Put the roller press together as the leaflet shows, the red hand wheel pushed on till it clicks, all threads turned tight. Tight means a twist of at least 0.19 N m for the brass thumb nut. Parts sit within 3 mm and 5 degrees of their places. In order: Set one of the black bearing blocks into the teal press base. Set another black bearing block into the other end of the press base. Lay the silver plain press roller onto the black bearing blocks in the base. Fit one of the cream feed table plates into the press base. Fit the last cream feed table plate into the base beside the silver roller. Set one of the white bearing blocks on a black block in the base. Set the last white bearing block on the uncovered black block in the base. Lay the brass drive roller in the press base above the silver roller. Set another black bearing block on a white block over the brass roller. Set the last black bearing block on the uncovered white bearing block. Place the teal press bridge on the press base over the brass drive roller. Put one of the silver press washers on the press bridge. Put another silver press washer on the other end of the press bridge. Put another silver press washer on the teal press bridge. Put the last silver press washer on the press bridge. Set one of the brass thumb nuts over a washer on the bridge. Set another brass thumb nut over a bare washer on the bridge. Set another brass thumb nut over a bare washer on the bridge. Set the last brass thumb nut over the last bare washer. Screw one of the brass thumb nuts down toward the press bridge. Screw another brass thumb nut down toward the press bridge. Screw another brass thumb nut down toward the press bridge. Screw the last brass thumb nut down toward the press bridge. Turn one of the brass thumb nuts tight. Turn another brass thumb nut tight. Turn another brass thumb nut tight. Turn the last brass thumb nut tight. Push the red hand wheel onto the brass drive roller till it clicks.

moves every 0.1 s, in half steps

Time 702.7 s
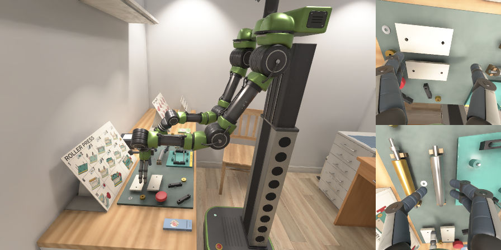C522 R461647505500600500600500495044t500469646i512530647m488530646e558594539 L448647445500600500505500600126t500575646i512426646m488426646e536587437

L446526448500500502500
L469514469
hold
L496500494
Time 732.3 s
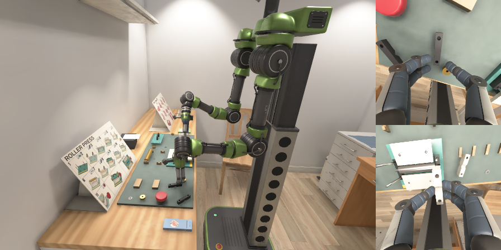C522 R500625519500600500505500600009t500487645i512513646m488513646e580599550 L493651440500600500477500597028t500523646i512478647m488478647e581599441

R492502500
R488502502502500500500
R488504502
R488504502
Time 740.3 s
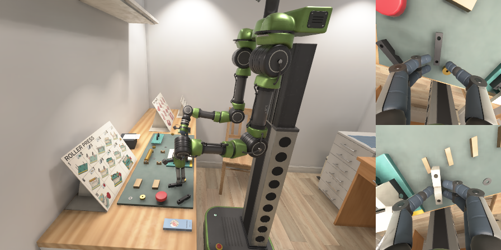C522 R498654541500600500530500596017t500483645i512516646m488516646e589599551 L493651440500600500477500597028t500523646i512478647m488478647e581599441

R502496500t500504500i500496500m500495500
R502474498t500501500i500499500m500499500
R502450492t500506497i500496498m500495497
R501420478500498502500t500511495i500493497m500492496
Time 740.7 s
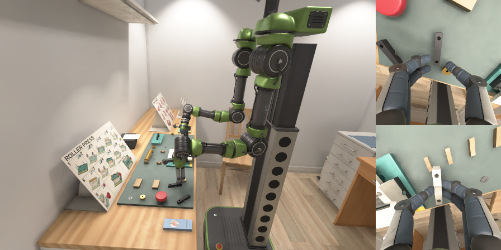C522 R498650541500600500530500596011t500486645i512513646m488513646e589599551 L493651440500600500477500597028t500523646i512478647m488478647e581599441

R503398462500496500500t500513494i500491496m500490496
R504386448500492500500
R504382434500492500500t500511496i500491497
R506390422500490500500t500510496
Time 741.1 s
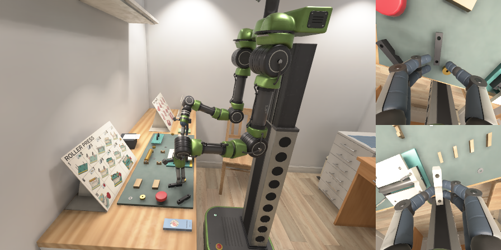C522 R498633533499600501526500597009t500487644i512513646m488513646e587599551 L493651440500600500477500597028t500523646i512478647m488478647e581599441

R505400408500488500500
R507428392498486498500
R504456376498484500500
R506480366498482498500
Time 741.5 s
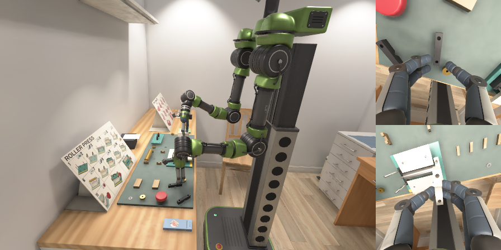C522 R498623518500600501520499598009t500487644i512513646m488513646e580599550 L493651440500600500477500597028t500523646i512478647m488478647e581599441

R506490362498482500500
R506498360498482500500
R506504364498482500500
R505514384498484500500
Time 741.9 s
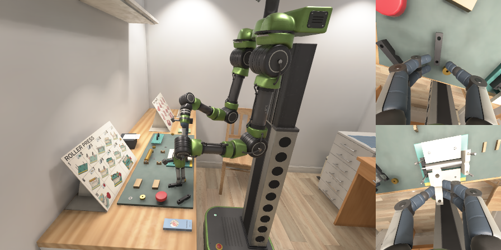C522 R498622497500600501510499599009t500487644i512513646m488513646e574598546 L493651440500600500477500597028t500523646i512478647m488478647e581599441

R505522410498488500500
R504520444
R503512472
hold
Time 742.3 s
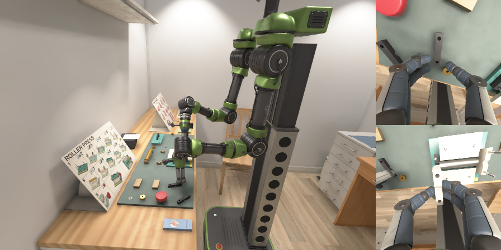C522 R499625485500600500505500600009t500487644i512513646m488513646e571597543 L493651440500600500477500597028t500523646i512478647m488478647e581599441

hold
hold
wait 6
R500500500502500500500
R494502500504498502500
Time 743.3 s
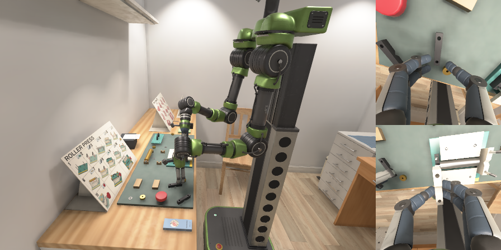C522 R499625485500600500505500600009t500487644i512513646m488513646e571597543 L493651440500600500477500597028t500523646i512478647m488478647e581599441

R490502500
R488502500506498502500
R488502500506498502500
R488504500506498502500
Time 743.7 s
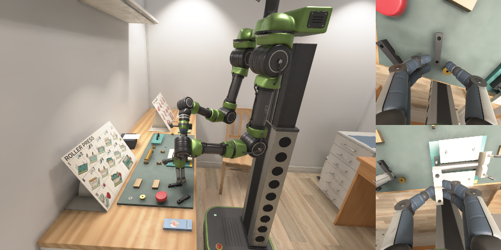C522 R497626485499600502504498600009t500487644i512513646m488513646e569597541 L493651440500600500477500597028t500523646i512478647m488478647e581599441

R488504502506498502500
R488504502506500502500
R486504502506500502500
R488504500506498502500
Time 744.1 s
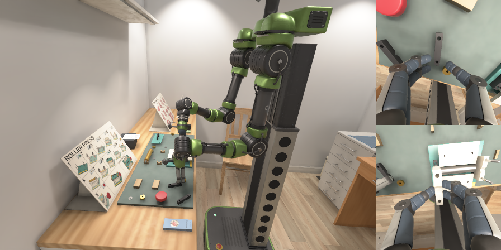C522 R495627485498600506503494600009t500487644i512513646m488513646e567596540 L493651440500600500477500597028t500523646i512478647m488478647e581599441

R492506500
R496506500
R500510502500500502500
R500512502
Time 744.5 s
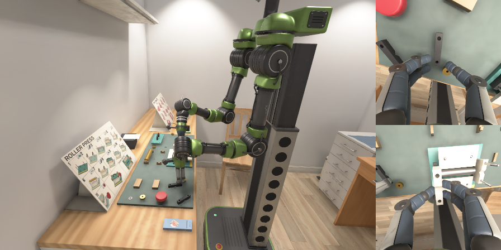C522 R493628485498600508503492600009t500487644i512513646m488513646e566596540 L493651440500600500477500597028t500523646i512478647m488478647e581599441

R502514502
R502514502
R502514502
R502514500
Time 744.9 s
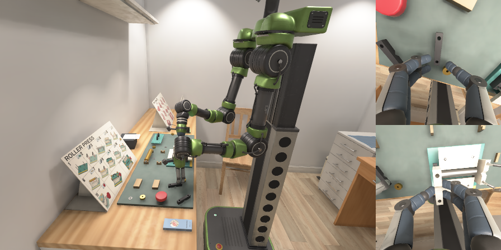C522 R493630485497600508503492600009t500487644i512513646m488513646e567596540 L493651440500600500477500597028t500523646i512478647m488478647e581599441

R502514500
R502516500
R502516502
R502516502
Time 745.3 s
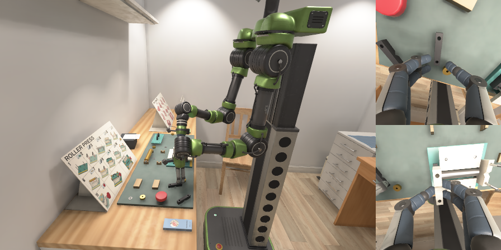C522 R493633485497600508503492600009t500487644i512513646m488513646e567597540 L493651440500600500477500597028t500523646i512478647m488478647e581599441

R502514502
R502514502
R502514502
R502514502
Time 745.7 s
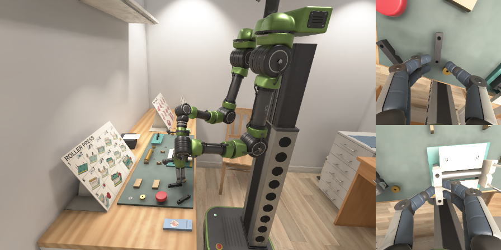C522 R493635485497600508503492600009t500487644i512513646m488513646e568597541 L493651440500600500477500597028t500523646i512478647m488478647e581599441

R502514502
R502514500
R502514500
R502516500
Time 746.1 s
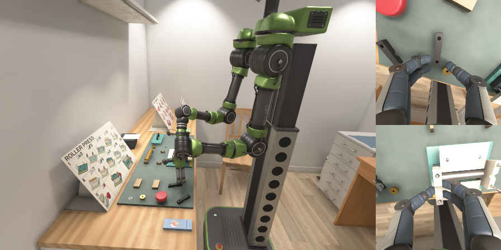C522 R493638485497600508503492600009t500487644i512513646m488513646e568597541 L493651440500600500477500597028t500523646i512478647m488478647e581599441

R502516502
R502516502t500509497i500490496m500489496
R502514502
R502514502
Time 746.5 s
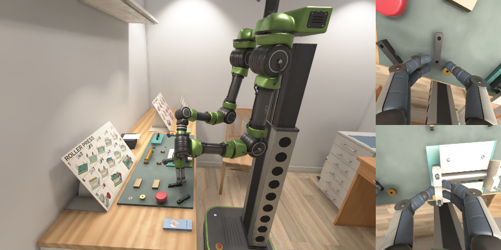C522 R493640485497600508503492600009t500486645i512513646m488512646e569597541 L493651440500600500477500597028t500523646i512478647m488478647e581599441

R502514502
R502514500
R502512500
R502512500
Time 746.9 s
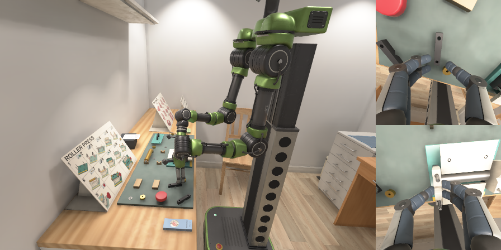C522 R493643485497600508503492600009t500486645i512512646m488512646e569597541 L493651440500600500477500597028t500523646i512478647m488478647e581599441

R502512500
R502512500
R502512500
R502514500
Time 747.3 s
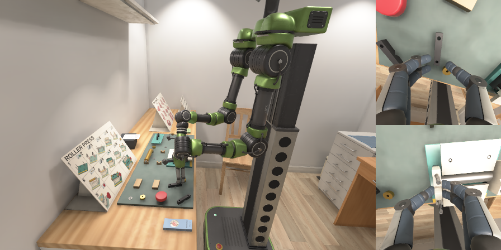C522 R493645485497600508503492600009t500486645i512512646m488512646e569597541 L493651440500600500477500597028t500523646i512478647m488478647e581599441

R502514500
R502514500
hold
hold
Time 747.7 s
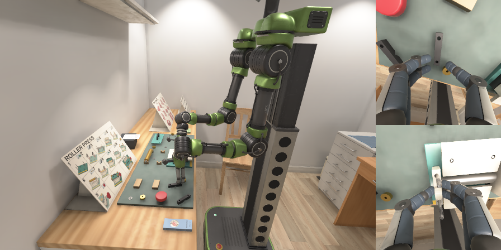C522 R493647485497600508503492600009t500486645i512512646m488512646e569597541 L493651440500600500477500597028t500523646i512478647m488478647e581599441

hold
hold
Rt500507498i500494498m500494498
R502498500t500502500i500499500m500498500
Rt500499500i500501500m500501500
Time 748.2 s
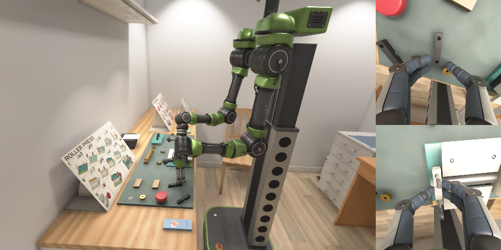C522 R493647485497600508503492600010t500486645i512513646m488513647e569597542 L493651440500600500477500597028t500523646i512478647m488478647e581599441

R502494500t500497500i500502500m500502500
R502476502498500504500t500496499i500503499m500503499
R502454502494498510500t500495500i500505500m500506500
R502426504485492520500m500505500
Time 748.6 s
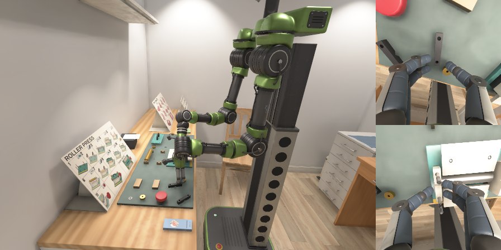C522 R493643485494600506502494600019t500481645i512517646m488517647e570597542 L493651440500600500477500597028t500523646i512478647m488478647e581599441

R498408506479480531500t500496500i500505500m500505500
R488414512483450539500t500489500i500512500m500511500
R476430517491422542500t500489500m500511500
R467454519503400544500
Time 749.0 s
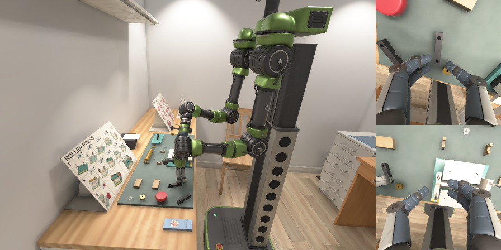C522 R490631486475597494476500597039t500471645i512528646m488527647e574598545 L493651440500600500477500597028t500523646i512478647m488478647e581599441

R459470519513390544500
R457480519521388545500
R459486519527390547500
R461492519534392551500
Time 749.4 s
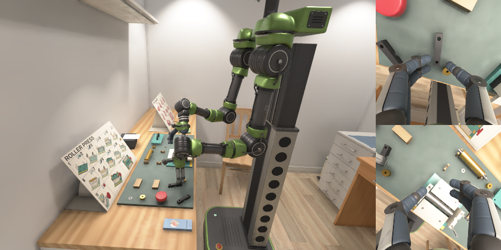C522 R483628489458589484428478566044t500469645i512530646m488530647e570597544 L492651440500600500477500597028t500523646i512478647m488478647e581599441

R463496519538394553500 L504498500
R463502519546398555500
R460506517552400555500
R458510517558404550500
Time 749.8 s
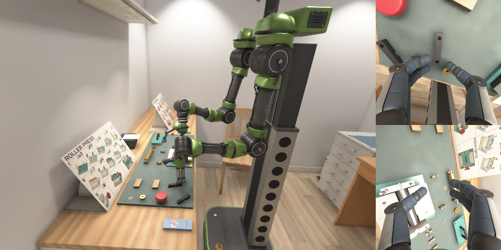C522 R477628492445580477416449519044t500469645i512530646m488530647e568597543 L493651440500600500477500597028t500523646i512478647m488478647e581599441

R456514517565404544500
R457518519571406534500
R456522517577406524500
R454522517580406514500
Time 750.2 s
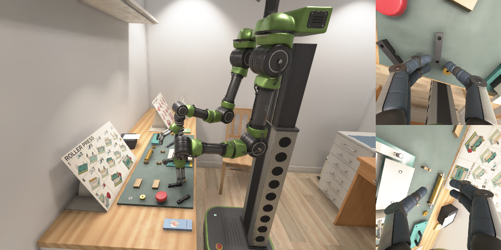C522 R469631495441577475435437458044t500469645i512530646m488530647e565596540 L493651440500600500477500597028t500523646i512478647m488478647e581599441

R454522517580406504500
R454522517578404498500
R454522517576402492500
R454524517572398490500
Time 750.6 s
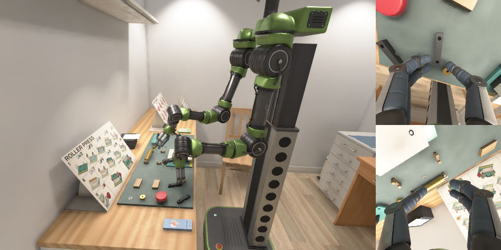C522 R461635497454587482477469408044t500469645i512530646m488530647e557593535 L493651440500600500477500597028t500523646i512478647m488478647e581599441

R455524519568394486500
R455524519562392484500
R455522521556390482500
R455524521549388481500
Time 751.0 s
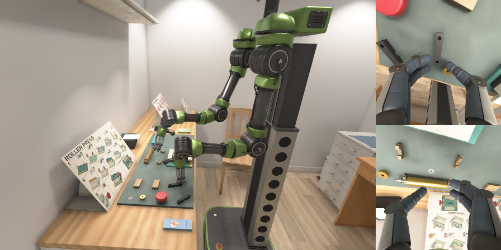C522 R455639500469594489525497403044t500469645i512530646m488530647e552590532 L493651440500600500477500597028t500523646i512478647m488478647e581599441

R453522519543386479500
R453524519537384477500
R451524519529382475500
R453524519523384475500
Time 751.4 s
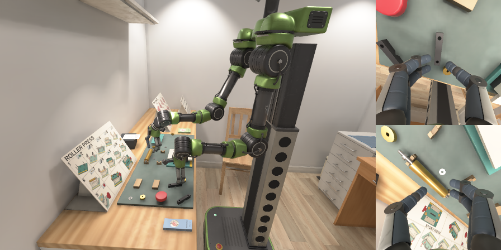C522 R447644503490599497582507443044t500469645i512530646m488530647e546588532 L493651440500600500477500597028t500523646i512478647m488478647e581599441

R455522519517388477500
R462516517510406484500
R470510513504430492500
R482506509500456498500
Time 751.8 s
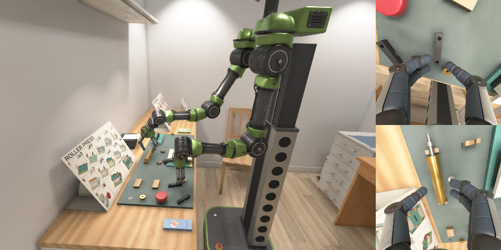C522 R441647505500600501599500489044t500469645i512530646m488530647e540585533 L493651440500600500477500597028t500523646i512478647m488478647e581599441

R492502506
hold
hold
hold
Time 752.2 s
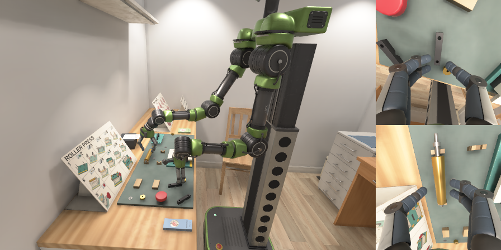C522 R440647506499600500600501496044t500469645i512530646m488530647e540585534 L493651440500600500477500597028t500523646i512478647m488478647e581599441

hold
hold
R506514500
R508528498500500498500
R510542496
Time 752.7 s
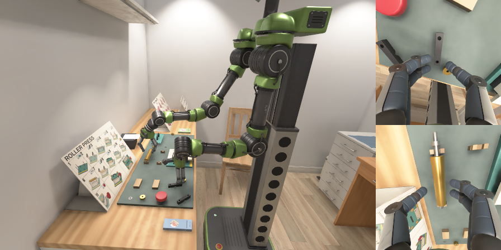C522 R441649506500600500600500495044t500469645i512530646m488530647e540585534 L493651440500600500477500597028t500523646i512478647m488478647e581599441

R508546496
R506544496
R506536498
R504524500
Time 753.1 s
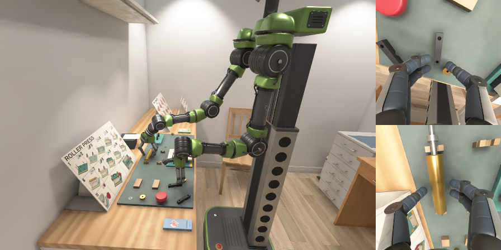C522 R442656505501600500600499495044t500469645i512530646m488530647e539584534 L493651440500600500477500597028t500523646i512478647m488478647e581599441

Rt500504500i500496500m500496500
R502506502t500511500i500488500m500488500
Rt500511500m500488500
Ri500493500m500492500
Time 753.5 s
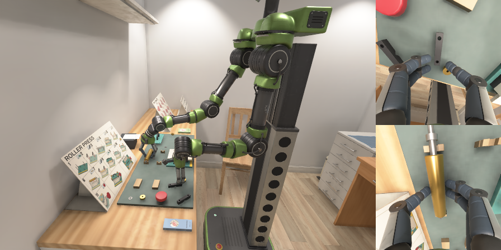C522 R442657505500600500600500496026t500478645i512520647m488520647e539584534 L493651440500600500477500597028t500523646i512478647m488478647e581599441

Rt500506498i500496498m500495498
Rt500514494i500490496m500490496
Rt500522490i500483493m500483493
Rt500523490i500483494m500483493
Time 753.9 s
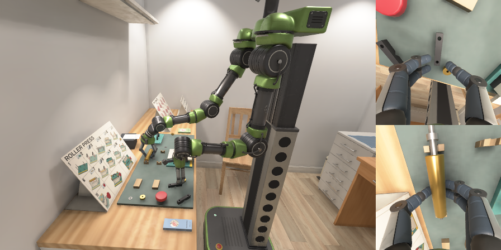C522 R442658505500600500600500495022t500480644i512519646m488519646e539584534 L493651440500600500477500597028t500523646i512478647m488478647e581599441

R504494500i500482493m500482493
R504478500i500482494
R508458500
R522430499
R544410499
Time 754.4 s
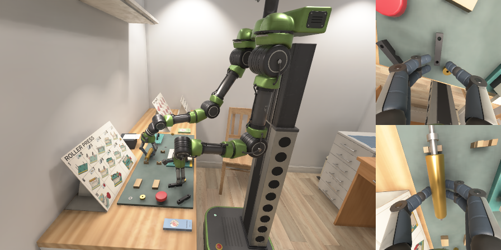C522 R442655505501600500600499495021t500481644i512519646m488519646e540585534 L493651440501600500477500597028t500523646i512478647m488478647e581599441

R576404498
R604412497
R622420496
R632428496
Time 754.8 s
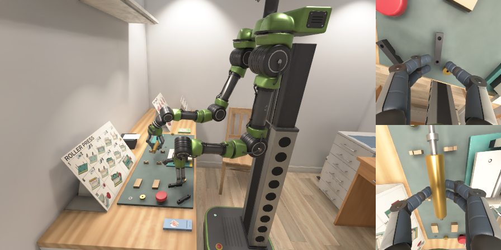C522 R456641504500600500600500496021t500481644i512519646m488518646e553592537 L493651440501600500477500597028t500523646i512478647m488478647e581599441

R634430496
R636434494
R638442494
R636458494
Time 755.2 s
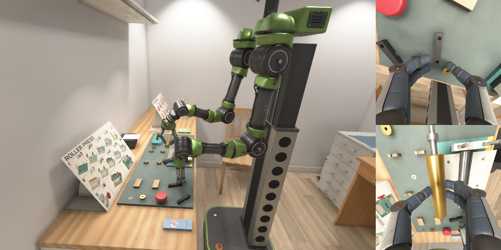C522 R476631503499600500600501495021t500481644i512519646m488519646e568597542 L493651440500600500477500597028t500523646i512478647m488478647e581599441

R614500497
R586542499
R552564500
R528562501
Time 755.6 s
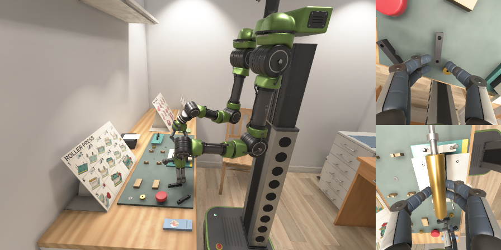C522 R491633503500600500600500495021t500481644i512519646m488519646e579599547 L493651440500600500477500597028t500523646i512478647m488478647e581599441

R514542500
hold
hold
hold
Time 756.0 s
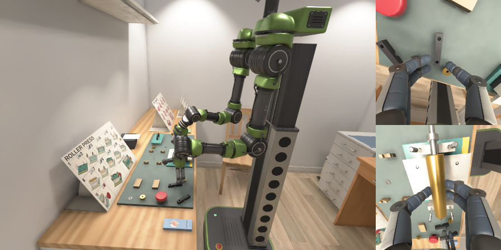C522 R493640503500600500600500495021t500481644i512519646m488519646e581599548 L493651440501600500477500597028t500523646i512478647m488478647e581599441

hold
hold
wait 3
R502496502i500481492
R500500502504500500500
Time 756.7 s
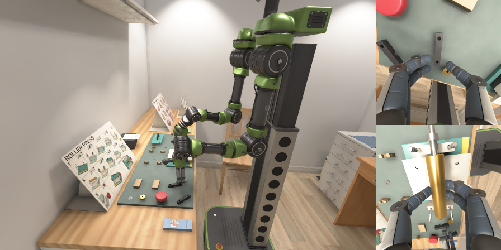C522 R493640503500600500600500495021t500481644i512519646m488519646e581599548 L493651440500600500477500597028t500523646i512478647m488478647e581599441

R500504502
R500506500
R502506500502500502500
R502508500
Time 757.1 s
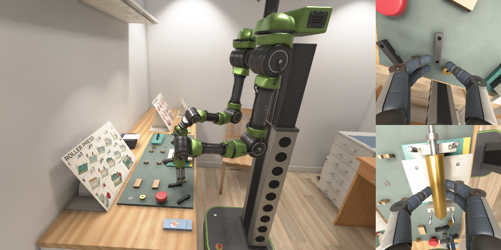C522 R492642503500600502600500495021t500481644i512519646m488519646e581599548 L493651440500600500477500597028t500523646i512478647m488478647e581599441

R504510502
R504510502
R502510500
R502510500
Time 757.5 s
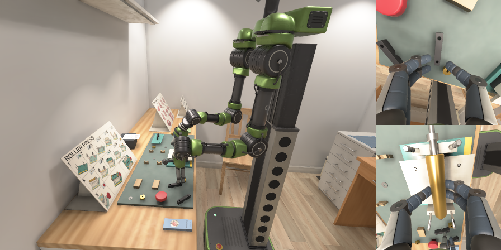C522 R493644503500600503600500496021t500481644i512519646m488519646e582599548 L493651440500600500477500597028t500523646i512478647m488478647e581599441

R502510500
R502506500
hold
hold
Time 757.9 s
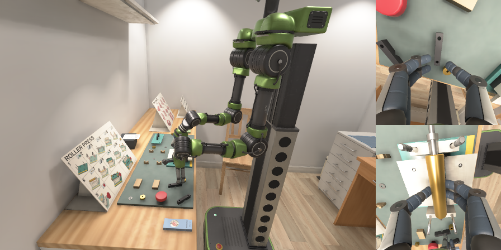C522 R493646503500600503600500495021t500481644i512519646m488519646e582599548 L493651440500600500477500597028t500523646i512478647m488478647e581599441

hold
Rt500517493i500485494m500486495 L504512500500500502500
R502496502t500507498i500494498m500494498 L504528498
Rt500499500i500501500m500501500 L506536498
